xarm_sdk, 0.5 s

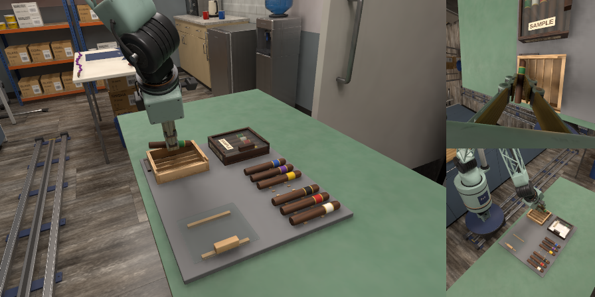R 730 113 881, 12 48 -87, -10 -86 -49, 19. Camera 586 -638 1261, 33 81 -49, 91 -40 -5
arm.set_servo_cartesian([730.1, 112.8, 881.1, -150.4, -3.4, -8.5])
arm.set_gripper_position(90)

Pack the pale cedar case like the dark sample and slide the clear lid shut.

arm.set_servo_cartesian([733.1, 112.8, 867.2, -150.9, -3.8, -8.6])
arm.set_gripper_position(139)
